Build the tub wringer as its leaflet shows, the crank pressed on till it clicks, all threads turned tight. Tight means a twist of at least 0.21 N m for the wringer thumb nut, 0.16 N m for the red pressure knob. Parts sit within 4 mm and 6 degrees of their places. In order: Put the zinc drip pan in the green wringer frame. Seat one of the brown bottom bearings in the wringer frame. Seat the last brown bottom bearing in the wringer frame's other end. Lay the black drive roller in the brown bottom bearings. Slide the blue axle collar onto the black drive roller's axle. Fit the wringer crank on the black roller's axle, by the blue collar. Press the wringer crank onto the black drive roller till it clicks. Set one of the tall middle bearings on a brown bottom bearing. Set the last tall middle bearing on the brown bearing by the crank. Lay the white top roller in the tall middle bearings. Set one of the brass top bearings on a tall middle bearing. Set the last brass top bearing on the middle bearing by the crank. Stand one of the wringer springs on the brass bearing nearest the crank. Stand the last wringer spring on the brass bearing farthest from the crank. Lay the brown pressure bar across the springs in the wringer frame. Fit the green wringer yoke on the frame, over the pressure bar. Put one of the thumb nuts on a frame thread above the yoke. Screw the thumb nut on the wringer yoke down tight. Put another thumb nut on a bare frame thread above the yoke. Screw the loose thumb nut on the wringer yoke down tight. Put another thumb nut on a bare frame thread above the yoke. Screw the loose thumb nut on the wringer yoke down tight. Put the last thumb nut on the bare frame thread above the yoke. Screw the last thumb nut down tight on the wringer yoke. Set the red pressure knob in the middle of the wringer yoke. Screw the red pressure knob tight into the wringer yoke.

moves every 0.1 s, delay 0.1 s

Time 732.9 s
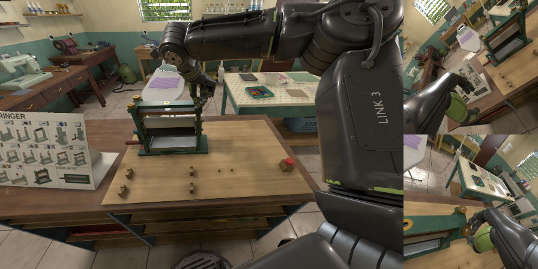C543 R494562360501600499563500577008t511539622i524569626m506556623r490543556l478542551e549506312 L391546279500600499506499400040t514480624i524426626m507425625r490460566l478460559e364542201 E482542

Rt513504499i497484496m501502501
Rt507504499i498487497m500500499
R496499498500503501500t506504499i498488497
R495499499500519501500
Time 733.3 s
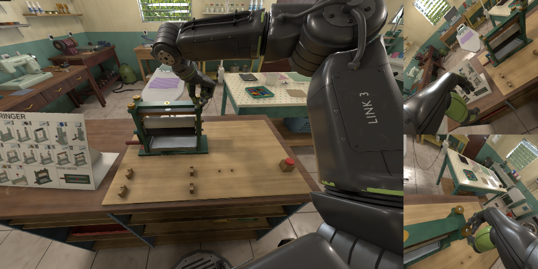C543 R494562360501600499570500571009t510539622i525569626m506558623r490543556l478542551e546506312 L391546279500600499506499400040t514480624i524426626m507425625r490460566l478460559e364542200 E482542

R494499499500534500500m500499500
R493499499500526500500t508505499i498487497
R494499498500510500500t509505499
Ri498487497
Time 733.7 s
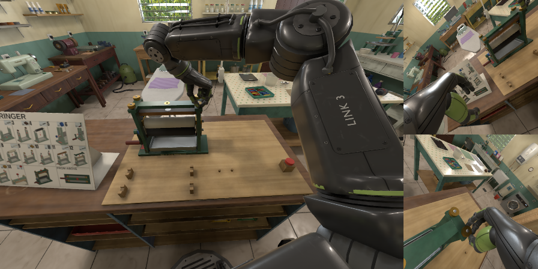C543 R494562360501600499590499545006t506542620i525569626m506558623r490543556l478542551e537508313 L391546279501600499506499400040t514480624i524426626m507425625r490460566l478460559e364542201 E482542

Rt509502500i497488497
R496499500t509500501m500499500
R499499500t509499501i498489497
R502498501m501500500
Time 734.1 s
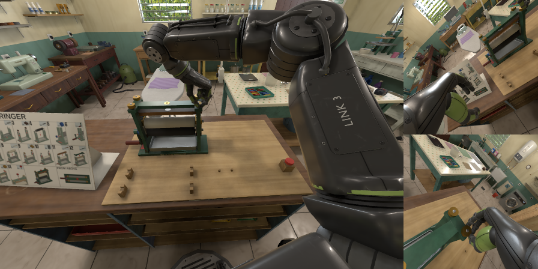C543 R494562360501600499590499543006t507542620i524568626m506558623r490543556l478542551e536509314 L391546279501600499506499400040t514480624i524426626m507425625r490460566l478460559e364542201 E482542

Rt508495502i499493498m501504501r500499502l500499501
Rt507487503i499501500m500511502r500499504l501499503
Rt506481503i499506500m500514502r500498508l501497506
Rt507483502i500507500m500511501l501498507
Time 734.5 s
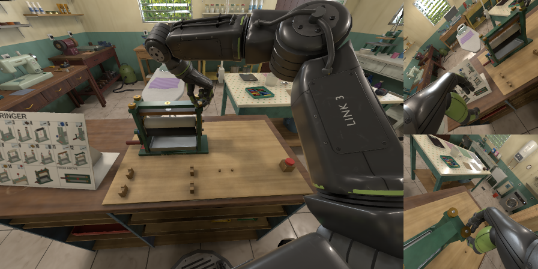C543 R494562360501600499590500543019t511533623i524568626m506565625r490542559l478541553e538508314 L391546279501600499506499400040t514480624i524426626m507425625r490460566l478460559e365542201 E482542

Ri500505499
R503499498t501496500r500500502l500500502
Ri500500499r500500502l500500501
Ri500499500
